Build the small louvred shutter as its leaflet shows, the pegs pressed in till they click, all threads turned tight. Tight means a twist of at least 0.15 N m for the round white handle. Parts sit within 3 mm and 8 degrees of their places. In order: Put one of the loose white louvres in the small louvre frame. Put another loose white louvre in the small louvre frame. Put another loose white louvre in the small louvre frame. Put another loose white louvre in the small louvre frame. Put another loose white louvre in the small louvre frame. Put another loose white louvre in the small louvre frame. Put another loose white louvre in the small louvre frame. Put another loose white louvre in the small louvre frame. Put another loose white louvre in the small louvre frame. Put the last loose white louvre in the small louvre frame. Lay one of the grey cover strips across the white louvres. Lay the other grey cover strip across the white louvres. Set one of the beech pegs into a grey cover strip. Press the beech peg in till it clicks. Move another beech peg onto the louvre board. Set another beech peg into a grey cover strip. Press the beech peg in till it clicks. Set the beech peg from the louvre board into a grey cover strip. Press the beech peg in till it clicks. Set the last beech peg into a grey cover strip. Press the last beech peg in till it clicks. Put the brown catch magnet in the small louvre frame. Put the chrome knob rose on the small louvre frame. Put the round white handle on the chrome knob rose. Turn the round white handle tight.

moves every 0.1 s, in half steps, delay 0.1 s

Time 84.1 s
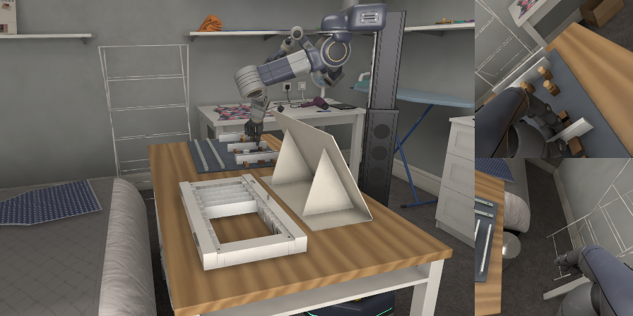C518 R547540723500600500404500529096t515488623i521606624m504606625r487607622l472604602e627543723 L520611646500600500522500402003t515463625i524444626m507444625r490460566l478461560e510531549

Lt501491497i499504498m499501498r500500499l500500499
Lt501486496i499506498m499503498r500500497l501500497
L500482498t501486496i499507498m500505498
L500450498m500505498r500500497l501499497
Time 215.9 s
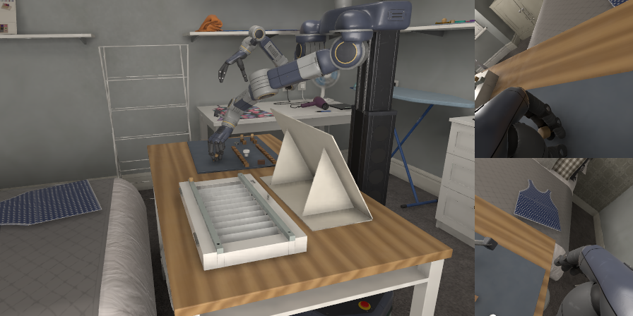C518 R494541670500600500400500491096t515488623i521606624m504606625r487607622l472604602e568544700 L475616605500600500570500572008t514470625i522450623m505442624r490457556l478459551e522534558

Lt499507500m500497500
Lt499507500m500496501
Lm500496501
Lm500496501
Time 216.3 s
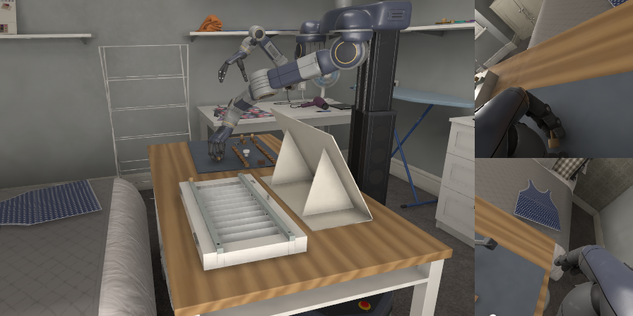C518 R494540670500600500400500491096t515488623i521606624m504606625r487607622l472604602e568544700 L475616605500600500570500572019t512478625i522450623m505438624r490457556l478459551e522534558

Lm500496500
Lm500496500
Lm500496501
L504482499t503498500i501479502m502495501r500503510l501502509e494484499
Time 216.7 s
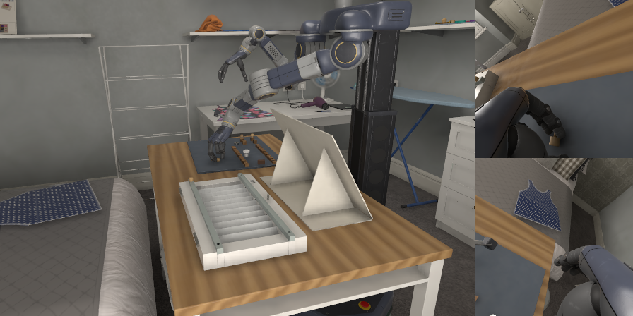C518 R494540670500600500400500491096t515488623i521606624m504606625r487607622l472604602e568544700 L475616605500600500570500572024t512481625i522450623m505433625r490457556l478459551e522534558

L504454499
L500422498
L502396498i501494500
L502398498e481446481
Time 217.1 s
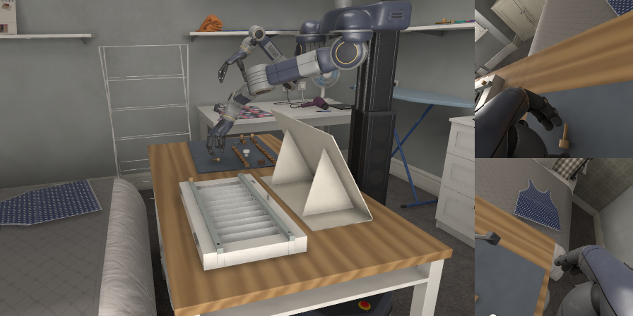C518 R494541670500600500400500491096t515488623i521606624m504606625r487607622l472604602e568544700 L475604605499600500570501572035t515479625i523429625m507428626r490460566l479461560e518526553

L502422498i500499500e488456490
L502452498e495474493
L504480499
hold
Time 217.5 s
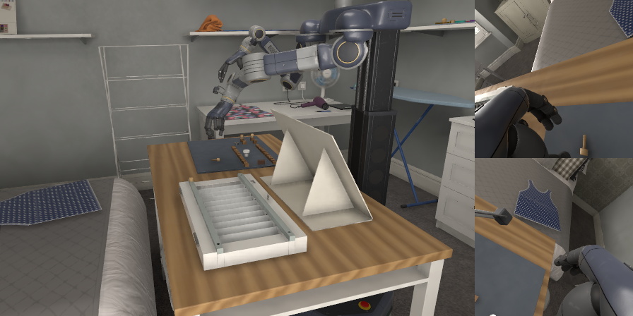C518 R494540670500600500400500491096t515488623i521606624m504606625r487607622l472604602e568543700 L475589605500600500570500571036t515479625i524428625m507428626r490460566l479461560e516519551

hold
hold
B500496500
B502486501
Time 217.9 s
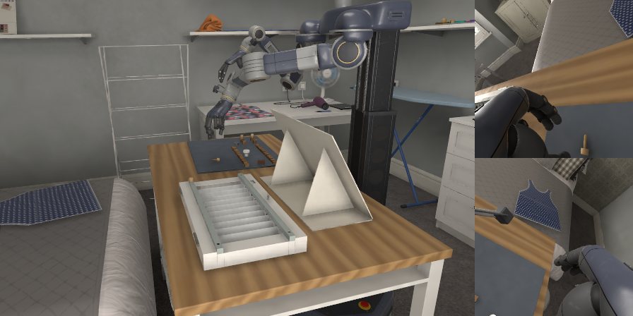C518 R494540670500600500400500491096t515488623i521606624m504606625r487607622l472604602e568543700 L475589605500600500570500572036t515479625i523428625m507428626r490460566l479461560e516519552

B503474501
B504469501
B503473501
B502485500
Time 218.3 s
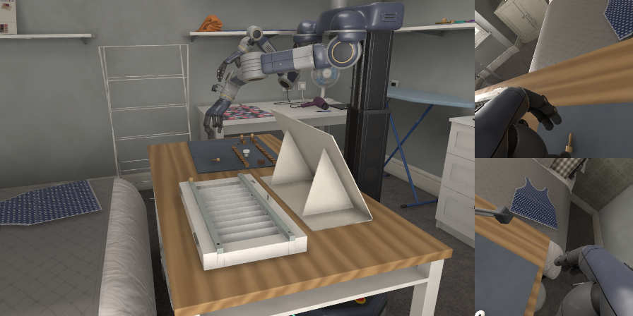C518 R491541681500600500400500490096t515488623i521606624m504606625r487607622l472604602e566544709 L472589616500600500570500572036t515479625i523428625m507428626r490460566l479461560e514519561

hold
hold
hold
hold
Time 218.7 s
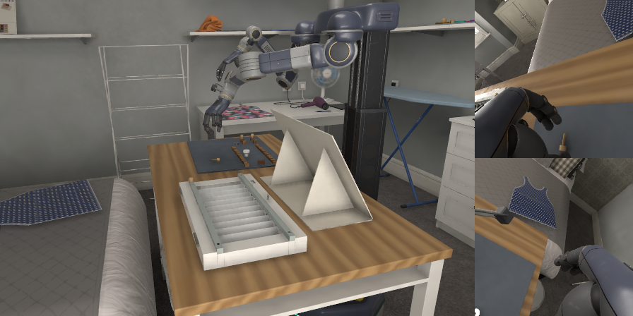C518 R491540681500600500400500490096t515488623i521606624m504606625r487607622l472604602e564543713 L472589617500600500570500572036t515479625i523428625m507428626r490460566l479461560e513519564

hold
hold
hold
hold
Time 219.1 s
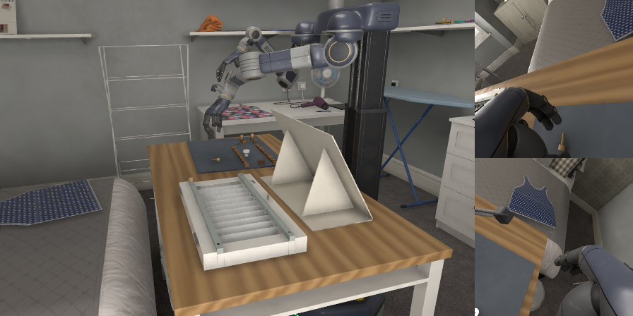C518 R491541683500600499400500490096t515488623i521606624m504606625r487607622l472604602e565544713 L472589618500600499570501572036t515479625i523428625m507428626r490460566l479461560e513519565

hold
L532502510500512500500t500496499i500502500m500503499
L563506527500526500500t500493499i500504500m500506499
L586510538500536500500t500494500i500504500m500505500e500502498
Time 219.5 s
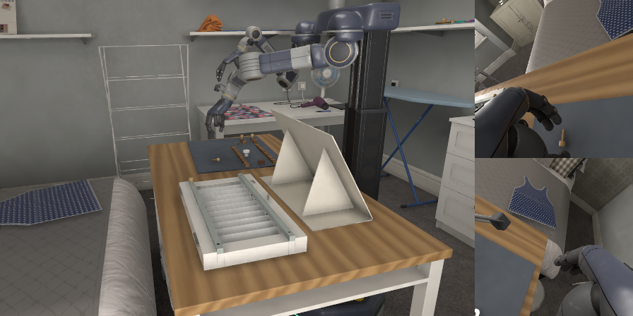C518 R491540682500600500400500490096t515488623i521606624m504606625r487607622l472604602e565543713 L476590620500600500574500567032t515477624i523429625m507430625r490460566l479461560e513519564

L599510544500544500500i500504500m500503500e501498508
L604510548500548500500t500498500i500502500e504500516
L600512550500548500500t500499500i500502500e510506525
L587512560500546498500t499500500e513506534
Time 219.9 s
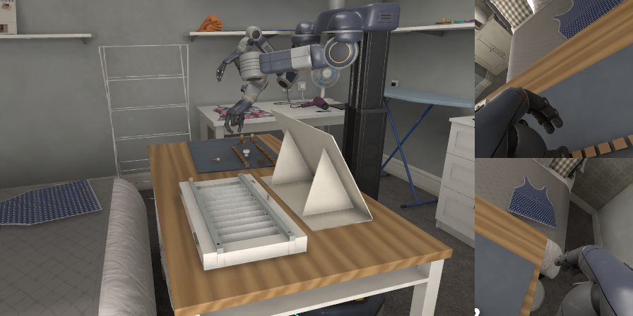C518 R491540682500600500400500490096t515488623i521606624m504606625r487607622l472604602e565544713 L498592630499600500592501538023t515472624i523433625m507434625r490460566l479461560e513519565

L573512570500546498500t500501500e516502542
L558512581502548500500e519502546
L543512589502548500500e523502549
L528512599500546500500e530504554
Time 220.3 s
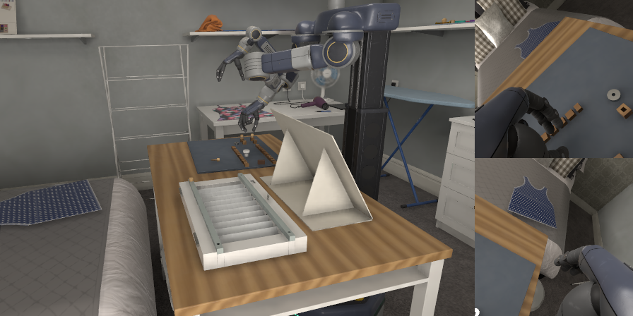C518 R491540682500600500400500490096t515488623i521606624m504606625r487607622l472604602e565543713 L514596649500600500600500498023t515472624i523434625m507434625r490460566l479461560e519520577

L517510607502546500500e535508558
L510510612502548500500e539510557
L504510609502546500500e542510555
L501508591502538500500e541512549
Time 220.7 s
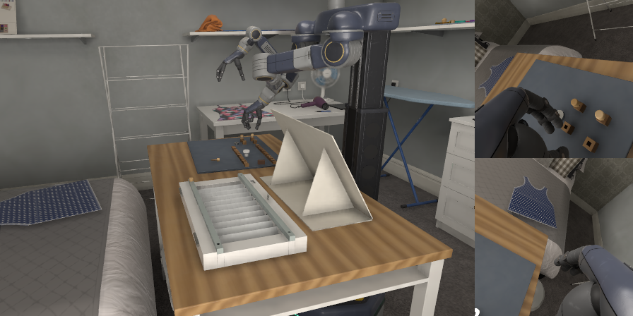C518 R491541682500600500400500490096t515488623i521606624m504606625r487607622l472604602e565543713 L516598671500600499594500467023t515473624i523434625m507434625r490460566l479461560e525522587

L501506566502528500500e536514537
L501502534504514499500e519510521
L499498510504504501500
hold
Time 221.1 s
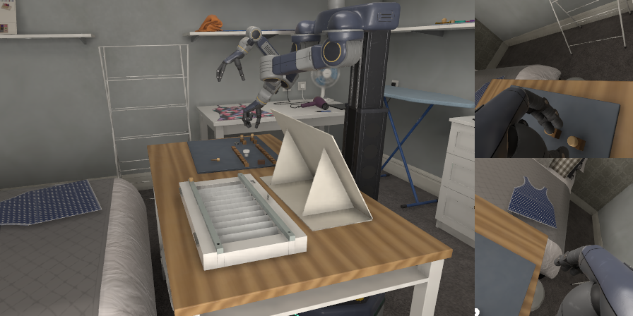C518 R491541682500600500400500490096t515488623i521606624m504606625r487607622l472604602e565543713 L517599683501600500587499451023t515473624i523434625m507434625r490460566l479461560e532524595

hold
L500516498
L500534498
L502540498
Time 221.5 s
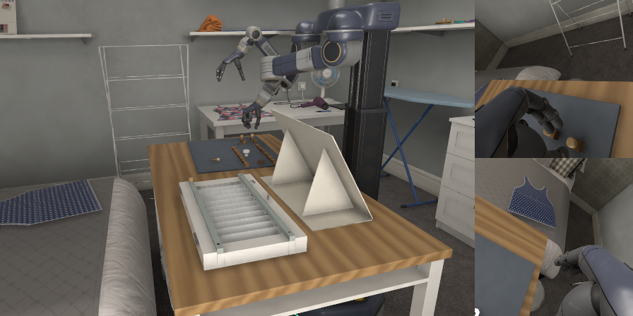C518 R491540682500600500400500490096t515488623i521606624m504606625r487607622l472604602e565543713 L516602683500600500587500451023t515473624i523434625m507434625r490460566l479461560e533524595

L502536498
L502530498
L502520498
L502510498
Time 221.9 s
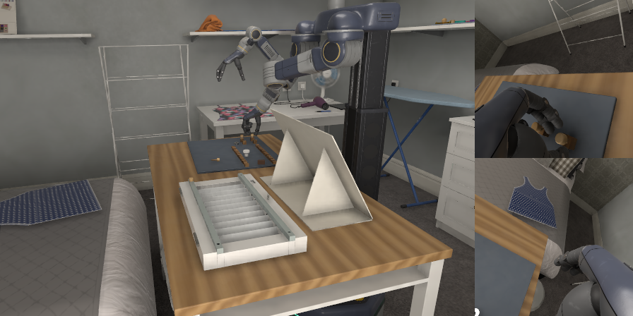C518 R491540682500600500400500490096t515488623i521606624m504606625r487607622l472604602e565543713 L516610683500600500587500451023t515473624i523434625m507434625r490460566l479461560e536529596

L502502498
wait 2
Lt500496500i500504500m500504500
Lt500495500
Lt500495500i500505500m500504500
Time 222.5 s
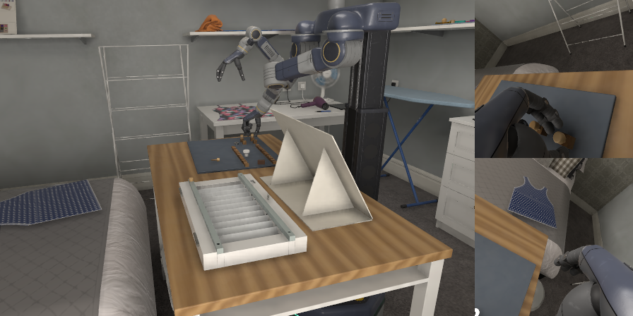C518 R491541682500600500400500490096t515488623i521606624m504606625r487607622l472604602e565543713 L516611683500600500587500451022t515472624i523435625m507435625r490460566l479461560e536530596

Lt500495500i500505500m500504500
Lt500496500i500505500m500504500
Lt500496500i500505500m500505500
Lt500501500i500500499m500505500
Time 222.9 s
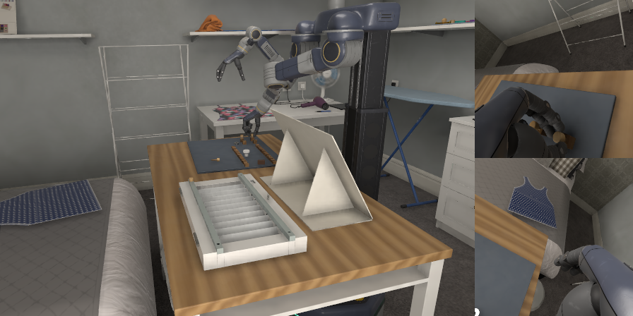C518 R491540682500600500400500490096t515488623i521606624m504606625r487607622l472604602e565543713 L516611683500600500587500451009t515466625i524441626m507441625r490460566l479461560e536530596

Li500499499m500505500
Lt500494498i500503499m500500499
Lt501488497i499506500m499501499r500500498l500500498
L504494497i499505499r500500497
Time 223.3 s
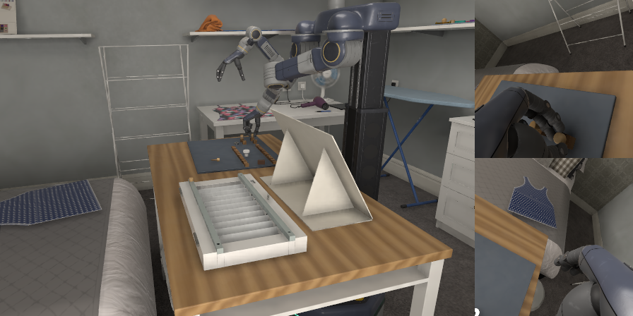C518 R491541682500600500400500490096t515488623i521606624m504606625r487607622l472604602e565543713 L516611683500600501587500451009t515467625i524442625m507444625r490460566l479461560e536530596

L504466497i499506498m500503498r500500497l501500497
L499438490498498500500i499507497m500504498r500500497e477462493
L486434456498492500500r500500497l501500498e453454466
L470446417500486500500t501491497i498507498r500500497l500500498e434464437
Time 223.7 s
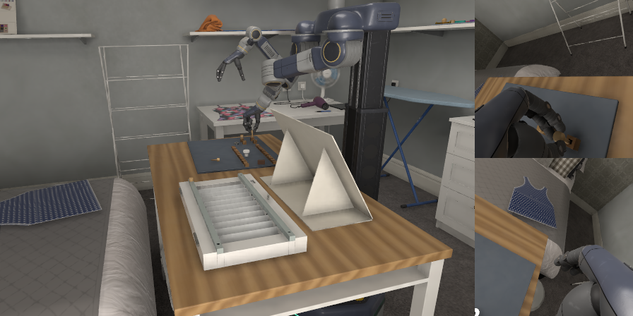C518 R491541682500600500400500490096t515488623i521606624m504606625r487607622l472604602e565543713 L516604683500600500588500452006t515464624i525442626m506443625r490460563l479461557e533526595

L458468391500480500500t502489497i498507498r500500497l500500498e433474417
L454486375500478498500t502488496i498508497l500500498e440486410
L453494371500478498500t502487496i498509497m500504498r500499497l500499498e447488401
L453496371498478500500l500499498e460492403
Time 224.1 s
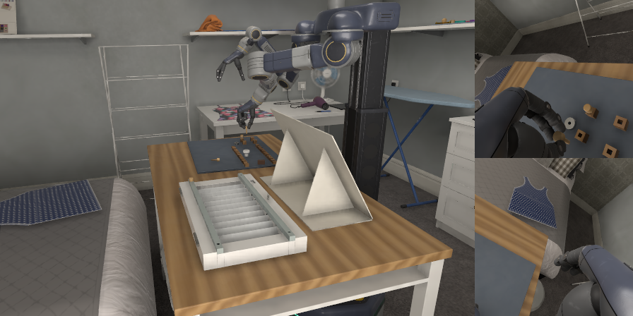C518 R491541682500600500400500490096t515488623i521606624m504606625r487607622l472604602e565544713 L506596657500600501594500466005t515464624i524442626m506444625r490460559l479460554e516519571

L453496373498478500500t502488496l500499498e470492401
L453496373500478498500r499499499e476484400
L453496373500478498500e484484401
L451496374498478500500e493490396
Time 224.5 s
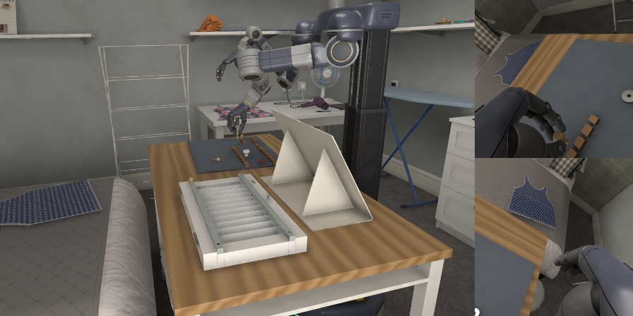C518 R491541682500600500400500490096t515488623i521606624m504606625r487607622l472604602e565544713 L496595633500600501598500480005t515463624i524442626m506444624r490459557l479459552e511517554

L451494374498478500500r500498499l500499499e502490399
L455496373500478500500e508484404
L457494373500476500500e516484403
L461494372498476500500e523486406
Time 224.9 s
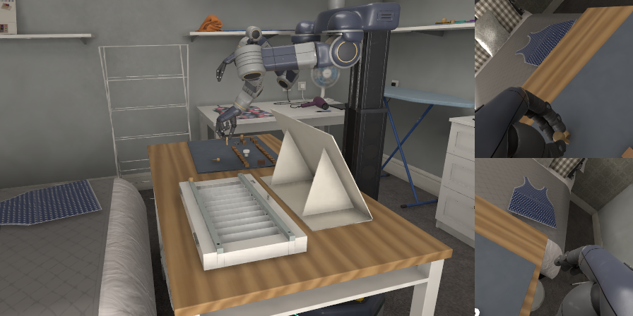C518 R491541682500600500400500490096t515488623i521606624m504606625r487607622l472604602e565544713 L485594605500600500600500497005t515463624i524442626m506444624r490457556l478458551e510513531

L465496372498478500500i497510496m500503499e529484409
L469496371500478500500e536480412
L475494368500478500500e542478415
L483494367500478500500e551480416
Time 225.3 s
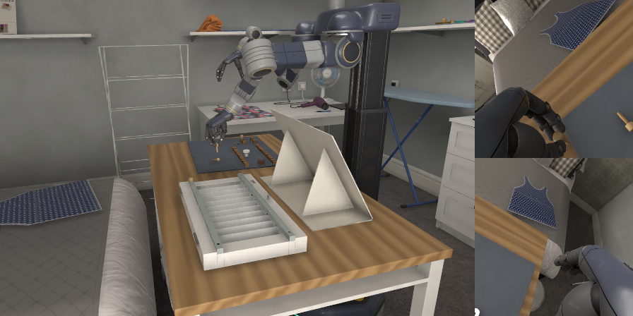C518 R491540682500600500400500490096t515488623i521606624m504606625r487607622l472604602e565544713 L476593577500600500599500515005t514464624i524442626m506444625r490457556l478458551e517510510

L489494366500476500500e555480421
L493494366498476500500e555478433
L497494365498478500500e562480437
L503494366500478500500e568480438
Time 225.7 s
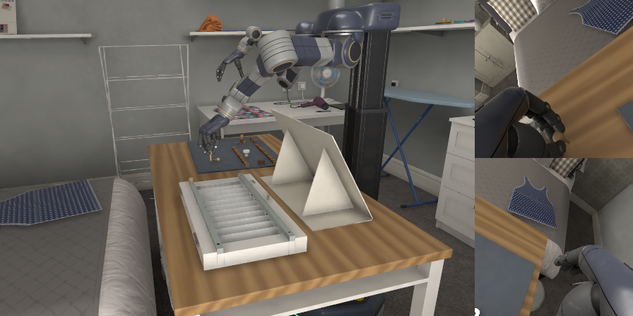C518 R491540682500600500400500490096t515488623i521606624m504606625r487607622l472604602e565544713 L473592547500600500595500532005t514464624i523442626m506444625r490457556l478458551e529505492

L509494367500478500500e565478448
L513496367500478500500e564480456
L519496368500478500500e565484462
L521494368498478500500e566484466
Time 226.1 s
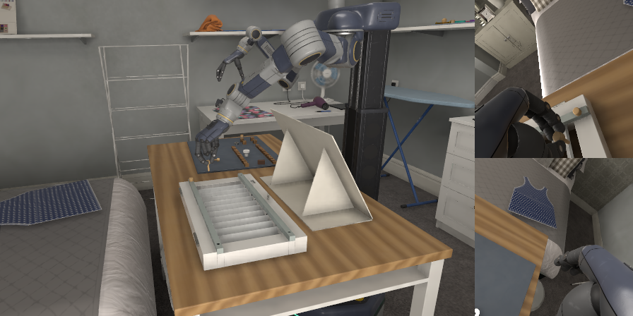C518 R491540682500600500400500490096t515488623i521606624m504606625r487607622l472604602e565544713 L474591517500600500588500548005t514464624i523442626m506444625r490457556l478458551e544500480

L521494368500478500500e561486473
L523494367500478500500e554486480
L526494369500478500500e548486485
L524494369500478500500e543492488
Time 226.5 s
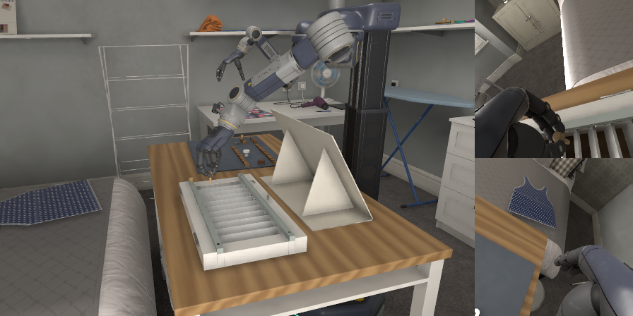C518 R491540682500600500400500490096t515488623i521606624m504606625r487607622l472604602e565544713 L478590488500600500579500562005t514464624i523442626m506444625r490457556l478458551e558497473

L522494370498478500500e533496491
L524496369498476500500e527504492
L524494369500476500500e523510493
L522496370500478502500e525532490
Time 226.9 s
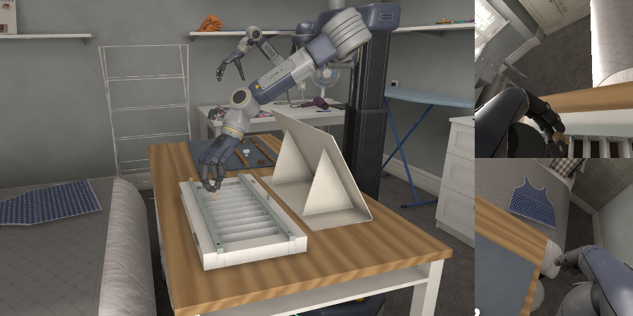C518 R491540682500600500400500490096t515488623i521606624m504606625r487607622l472604602e565544713 L483589458500600500566500575005t514464624i523442626m506444625r490457556l478458551e567496471

L520504372498478502500
L517516380498480500500
L507526410498484500500
L500532445500488500500
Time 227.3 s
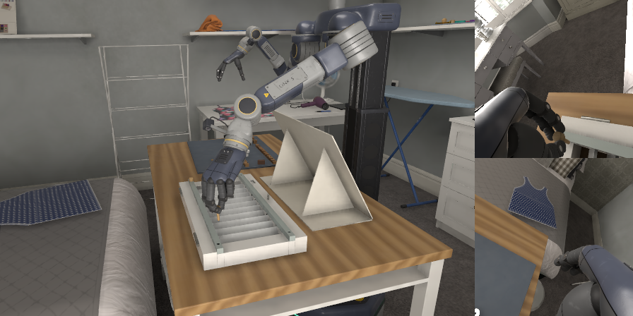C518 R491540682500600500400500490096t515488623i521606624m504606625r487607622l472604602e565544713 L487592427500600500552500585005t514464624i523442626m506444625r490457556l478458551e568507469

L499522478
L499506496498498500500
hold
hold
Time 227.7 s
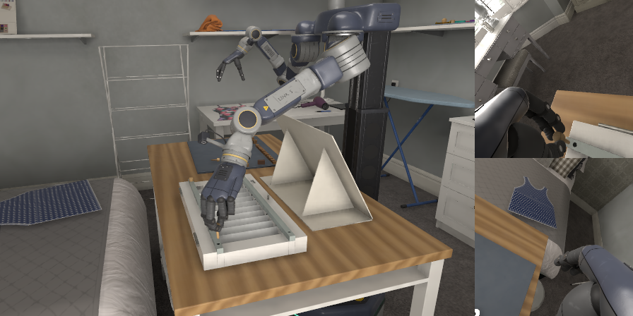C518 R491540682500600500400500490096t515488623i521606624m504606625r487607622l472604602e565544713 L486596422500600500548499587005t514464624i523442626m506444625r490457556l478458551e566510470

hold
hold
L501498504
L499498506
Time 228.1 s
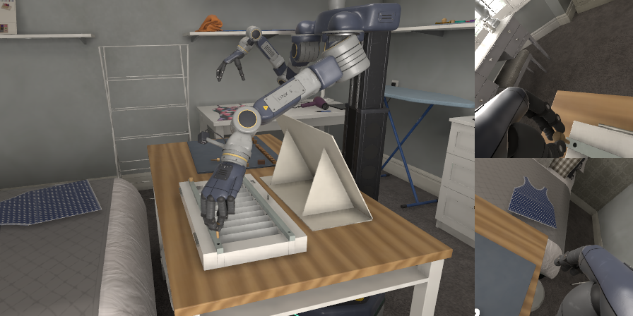C518 R491540682500600500400500490096t515488623i521606624m504606625r487607622l472604602e565544713 L486596422500600500548500588005t514464624i523442626m506444625r490457556l478458551e566510470

L501498504
Lt503489496i498511496m500502499
hold
hold
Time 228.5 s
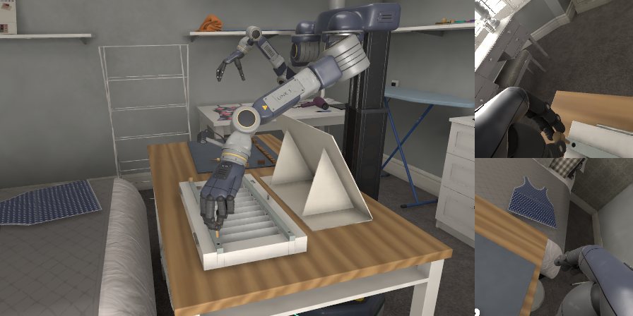C518 R491540682500600500400500490096t515488623i521606624m504606625r487607622l472604602e565544713 L486595423500600500548500588006t515464624i523442626m506444625r490457556l478458551e566510470

L504504501501500506500
L506508501499500510500e512498498
L506512501499500508500
L506514501
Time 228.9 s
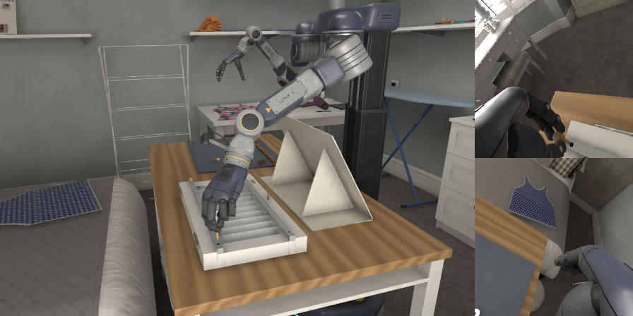C518 R491540682500600500400500490096t515488623i521606624m504606625r487607622l472604602e565544713 L486597423496600500548502587006t515464624i523443626m506444625r490457556l478458551e568510470

L504516501500500502500
L502514500
L502514502
L503514504
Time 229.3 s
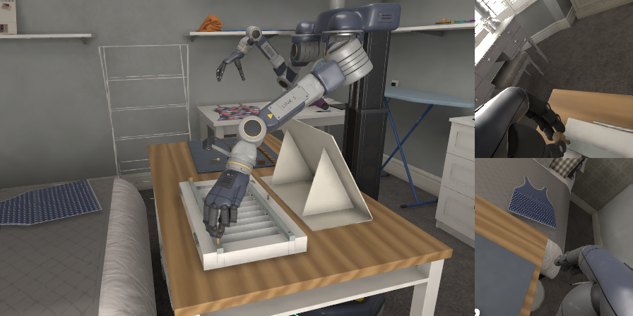C518 R491540682500600500400500490096t515488623i521606624m504606625r487607622l472604602e565544713 L487601423494600500548503588006t515464624i523443626m506444625r490457556l478458551e568512470

L502514502
L502514502
hold
L502508502
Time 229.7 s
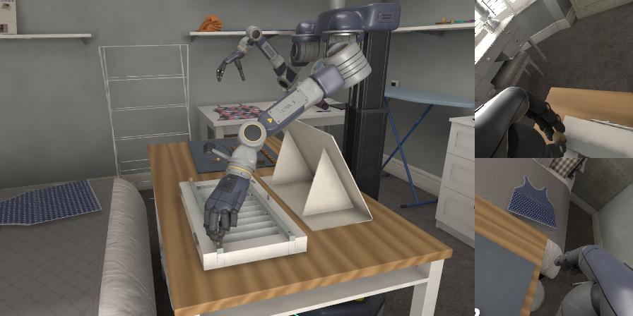C518 R491540682500600500400500490096t515488623i521606624m504606625r487607622l472604602e565544713 L487603423494600500548503587006t515464624i523443626m506444624r490457556l478458551e567514470

hold
hold
Lt502491498i499508497m500501500
Lt501497499i500503499
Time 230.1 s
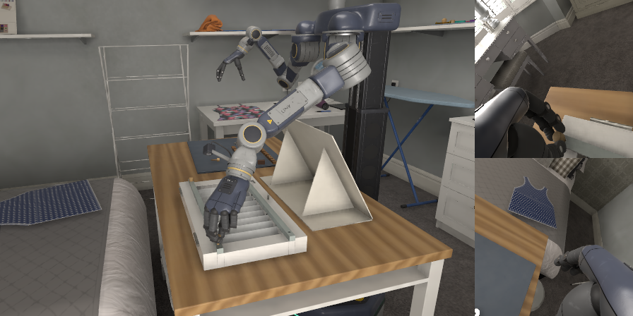C518 R491540682500600500400500490096t515488623i521606624m504606625r487607622l472604602e565544713 L486604423494600500548503587006t515464624i524443626m506444624r490457556l478458551e567515470

Lt500501500i500499500m500499500
Lt500502500i499498500m500498500
Lt500503500i500497500m500496500
Lt500504500i500496500m500495500
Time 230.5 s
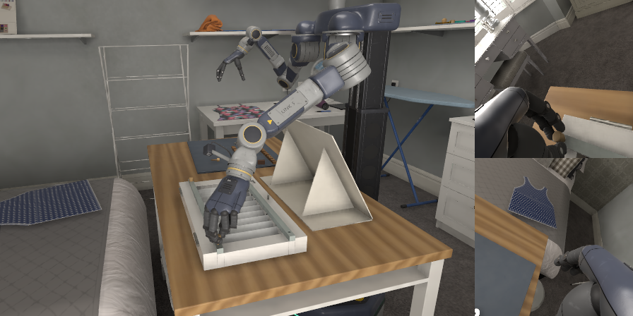C518 R491540682500600500400500490096t515488623i521606624m504606625r487607622l472604602e565544713 L487604423494600500548503587010t515467624i524440626m506442624r490457556l478458551e567515470

Lt500504500i500494500m500493501r500502504l500502504
Lt500503500r500501503l500501503
Li500498500r500502506l501502505
R502500502 Lr500500504l501501503
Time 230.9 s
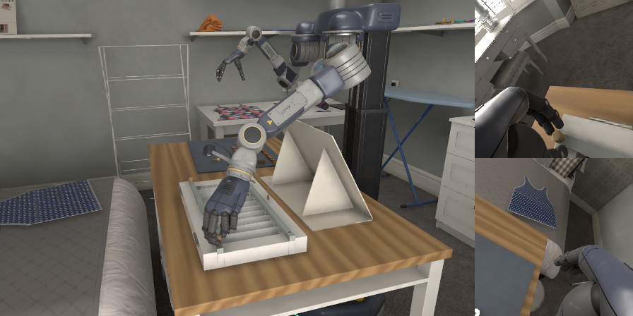C518 R491540682500600500400500490096t515488623i521606624m504606625r487607622l472604602e565544713 L487604423494600500548503587020t514471624i524435626m506435625r490458559l478460554e567515470

Lr500500504
L502494500r500500502l500500502
L502490500r500500502
L500478502499500494500r500500502l500500502
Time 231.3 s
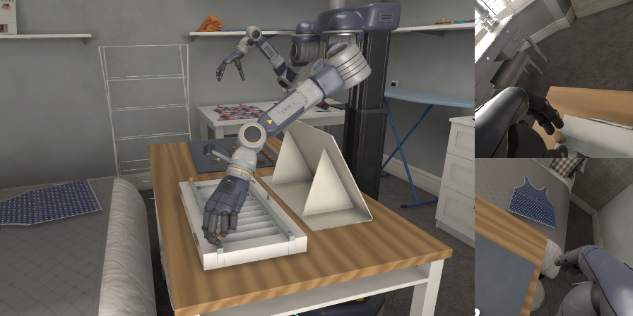C518 R491540682500600500400500490096t515488623i521606624m504606625r487607622l472604602e565544713 L487603423494600500548503587021t514471624i524435626m506435625r490459564l478461558e567514470

L501470504500500488500
L512478514r500501501l501500502
L525494521r500501501e511478494
L522504515500500498500e506488497
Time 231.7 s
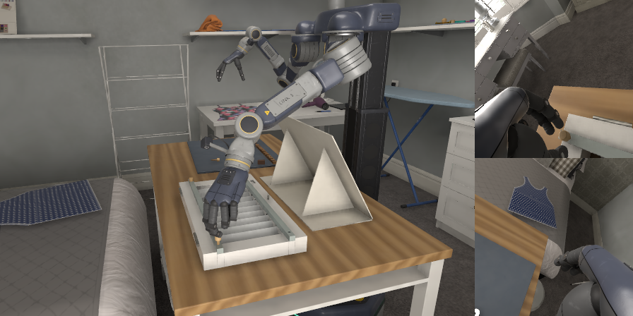C518 R491541682500600500400500490096t515488623i521606624m504606625r487607622l472604602e565544713 L488599425500600500548500588021t514471624i524435626m506435625r490459566l479461559e567511470

L509508507
L503512504
L501512504
L503516504i500499500
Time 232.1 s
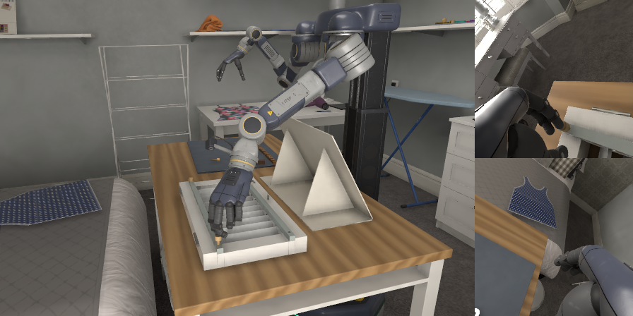C518 R491540682500600500400500490096t515488623i521606624m504606625r487607622l472604602e565544713 L490601426500600499548500588020t514471624i524436625m506435625r490460566l479461560e568510469

L503518504502500500500
L503522504
L503524506i500498501e500520502
L503528508e502528502
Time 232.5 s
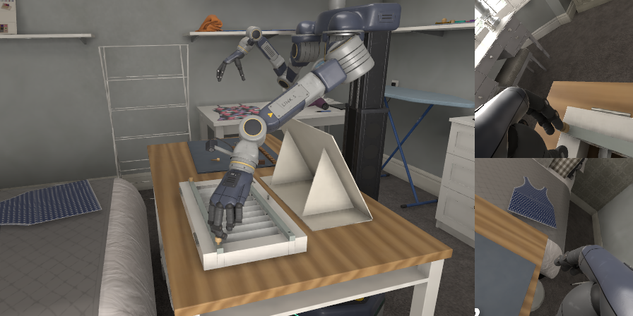C518 R491541682500600500400500490096t515488623i521606624m504606625r487607622l472604602e565544713 L490602426499600499548501588020t514471624i523436624m506435625r490460566l479461560e568511469

L505526507i501497501e504526501
hold
L503518506i501498501
L503518506
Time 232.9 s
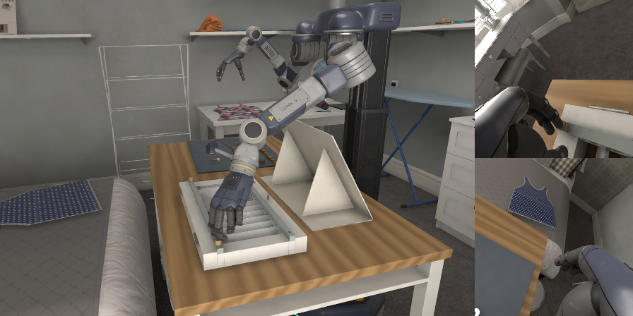C518 R491541682500600500400500490096t515488623i521606624m504606625r487607622l472604602e565544713 L490603426499600499548501588021t514471624i524435625m506435625r490460566l479461560e570514469

hold
hold
Ri499500500m500493500r500499500
Ri497500500m500467494r500480501l501492504
Ri495500500m501445473r501448487l503463506
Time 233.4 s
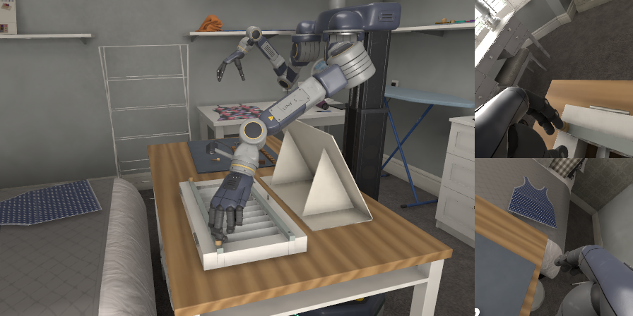C518 R491541682500600500400500490096t515488623i520606624m504601625r487605622l472604602e565544713 L490603426499600499548502588021t514471624i524435625m506435625r490460566l479461560e569514470

Rm502451457r502438457l507439486
Ri497500500m502475462r502461448l506449460
Rm501493480r501488463l504476457 Li501497502
Rm500498493r501499488l500497472
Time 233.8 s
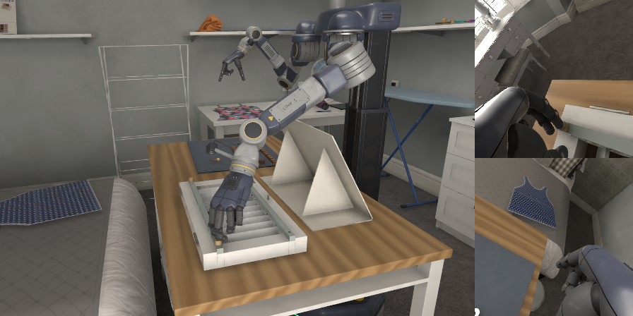C518 R491541682500600500400500490072t515488623i515605624m506545581r489540575l479539578e565544713 L490603426499600499548502588021t514471624i524435625m506435625r490460566l479461560e569514470

Rm500499495r500500498l500500492
R499502494500498502500t500504501i500492501r500500497l500501496 L503518506i501497501
R488516475505488505500t500512501i500484501 L503510506
R475532455510476513500t500513501i500485501 L501496504
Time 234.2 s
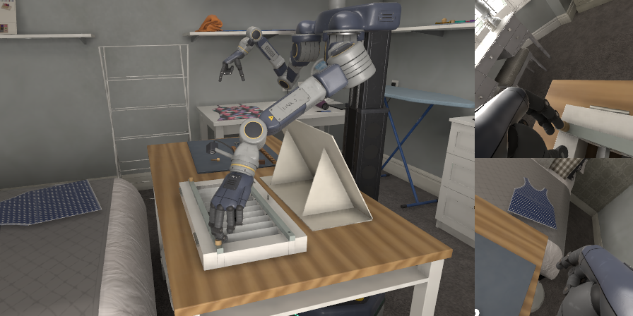C518 R491541682499600500401499489066t515491624i515599625m506543575r490540567l478539561e565544712 L490603426499600499548501588021t514471624i524435626m506435625r490460566l479461560e570514470

R465548436513466518500t500513500i500487500 L498472502i501498500
R459556427515458520500t500512500i500487500 L501444504i500500499
R461560427515456522500t500513500i500488500e501546465 L510418525500502500500i499502499e525440494
R463562428516456524500t500512500i500488500e507544465 L518408554500504500500e534426497
